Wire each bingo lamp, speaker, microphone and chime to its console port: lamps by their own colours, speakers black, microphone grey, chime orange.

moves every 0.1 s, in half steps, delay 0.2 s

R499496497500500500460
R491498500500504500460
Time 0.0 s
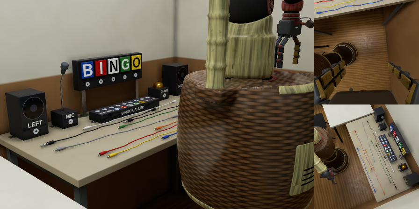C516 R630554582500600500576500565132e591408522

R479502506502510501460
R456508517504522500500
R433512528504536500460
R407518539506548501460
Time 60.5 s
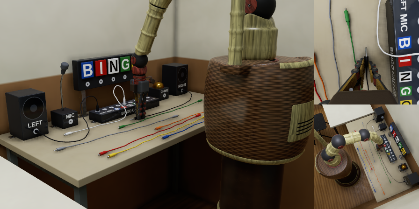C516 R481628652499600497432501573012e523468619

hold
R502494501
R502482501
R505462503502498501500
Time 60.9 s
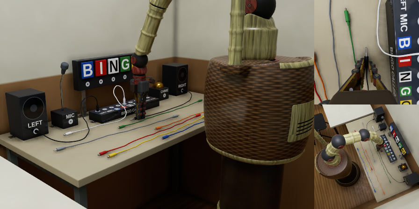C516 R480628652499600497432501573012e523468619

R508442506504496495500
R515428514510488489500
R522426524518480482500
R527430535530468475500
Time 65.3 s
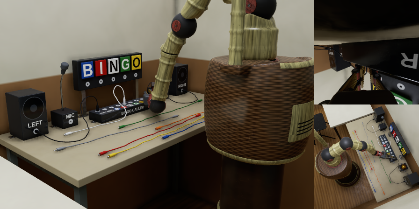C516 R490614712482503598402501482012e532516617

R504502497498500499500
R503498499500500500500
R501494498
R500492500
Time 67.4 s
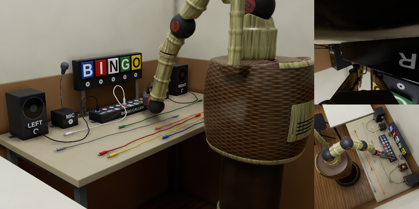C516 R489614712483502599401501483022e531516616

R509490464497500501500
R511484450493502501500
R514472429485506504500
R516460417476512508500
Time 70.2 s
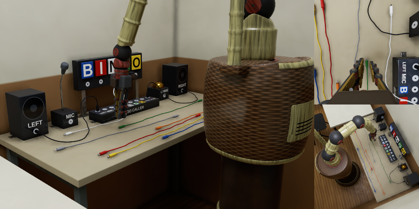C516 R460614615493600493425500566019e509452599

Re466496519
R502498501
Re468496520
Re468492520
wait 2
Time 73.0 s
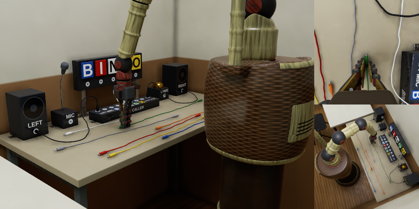C516 R465628620499600497426501567010e505463603

R498484504
R504464506502498501500
R509442509504496497500
R517432519511488492500
R520434532520480485500
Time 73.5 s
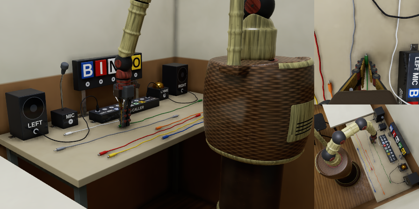C516 R464625621498600498425500567010e506460603

R524444547530468479500
R525452559540460477500
R528458562548454479500
R529458563553450479500
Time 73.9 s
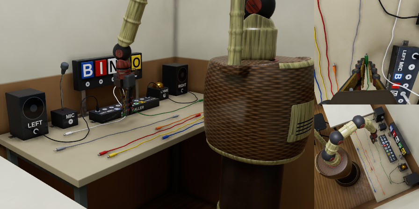C516 R468613627506599510417499555010e509451599

R528460565557446479500
R527462569559444480500
R521472570561446481500
R515482570562448483500
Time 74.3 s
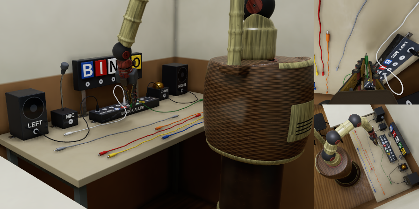C516 R473605640511588546403500523010e511450591

R508498571563450490500
R502508570562452501500
R499514566560456514500
R498514564557458525500
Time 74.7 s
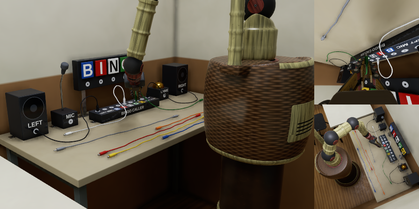C516 R476601655496561579401509487010e514461588

R497516561550462531500
R493516561543468530500
R488512561532478525500
R484512561523486518500
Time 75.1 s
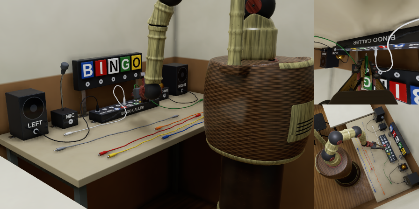C516 R475605669465524591407506463010e518486597

R480506555513492511500
R481504549
R484500537
R490500524
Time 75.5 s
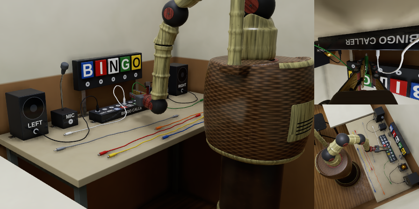C516 R471608681453503588412501453010e523504607

R497500512
hold
hold
hold
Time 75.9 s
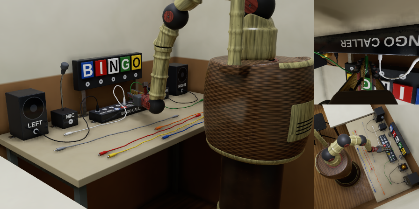C516 R468609687453502588412501453010e523506610

hold
hold
R502502501
R502508501
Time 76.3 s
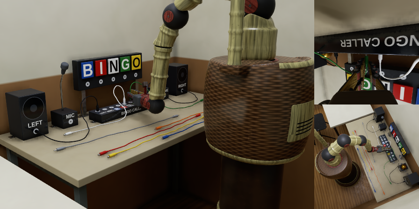C516 R468609687453503588412501453010e523506610

R503514499500502500500
R504516497500504500500
R504514497498510499500
R504516495496514498500
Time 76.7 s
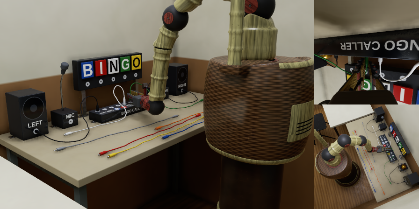C516 R468611687453503588412501453010e523508610

R504520495496514498500
R505524494495510497500
R507520495495508497500
R507516495492506498500
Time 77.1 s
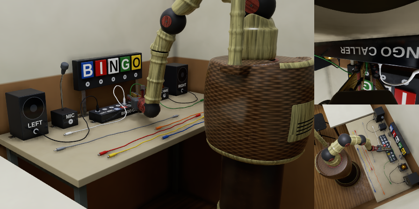C516 R468613687461502592408501461010e520511608

R507516495494504499500
hold
R507516495495500497500
hold
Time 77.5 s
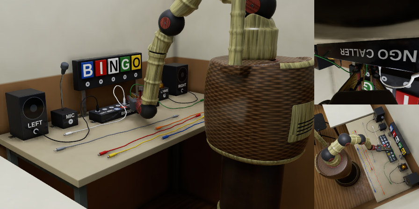C516 R468614687466502594406501465010e518513606

R507514495
R506508496496500498500
R504502497498500499500
R503498499500500500500
R502494501
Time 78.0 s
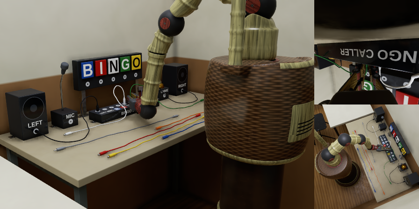C516 R468614687466502594406502466010e518513606

hold
hold
R502494501501498503510
hold
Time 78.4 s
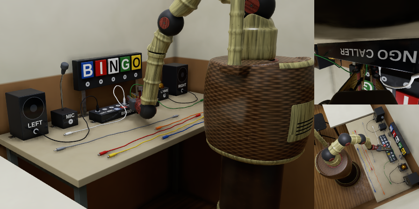C516 R468614687466502594406502466010e518512606

hold
hold
hold
hold
hold
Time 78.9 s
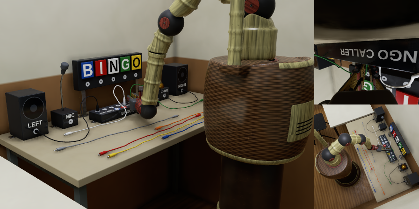C516 R468614687465502594406501465010e518512606

hold
hold
hold
hold
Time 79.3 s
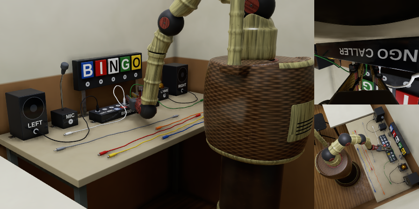C516 R467614687465502594406501465020e518512606

hold
R504496491
R509494482
R517492466497502501500
R520490454493502505500
R524484443482506514500
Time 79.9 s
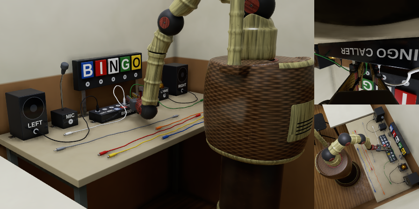C516 R468614685465502594406501465020e518512605

R525478439470512521500
R524468443456520532500
R524466447446530543500
R523462453443542548500
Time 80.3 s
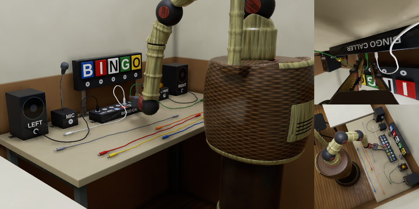C516 R473610673470514594405486472020e516502598

R525464454442550550500
R525466459445556553500
R530472466451562554500
R536480475458568555500
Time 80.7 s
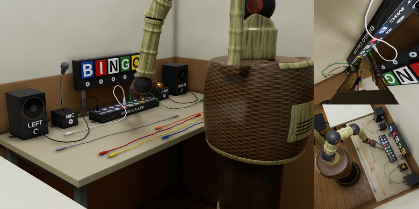C516 R478604663488543589414450512020e517477590

R543488485463574558500
R547496494468578558500
R553502501473580556500
R556504503478584554500
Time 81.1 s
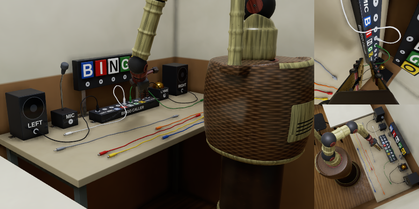C516 R486601658506566575458434562020e522461589

R557504501482588551500
R556502503485590548500
R556502503490592544500
R558502504493596541500
